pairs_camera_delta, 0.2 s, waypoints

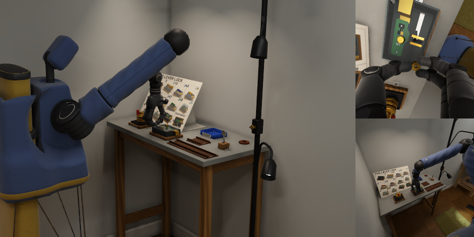R -122 36 2831, -1 97 26, -64 19 -75, 8, tips 0 -17 158, 15 14 159, -15 13 159. Base. Camera 1658, 1 -97 -25

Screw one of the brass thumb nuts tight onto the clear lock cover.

position x=+0 y=+2 z=-1 rotation rx=-0.3 ry=+23.5 rz=+6.1 grip=-8 thumb thumb_x=+0 thumb_y=+5 thumb_z=-3 index index_x=+0 index_y=-5 index_z=-3 middle middle_x=+0 middle_y=-4 middle_z=-2 | base forward=+0 left=+0 turn_left=+0.0
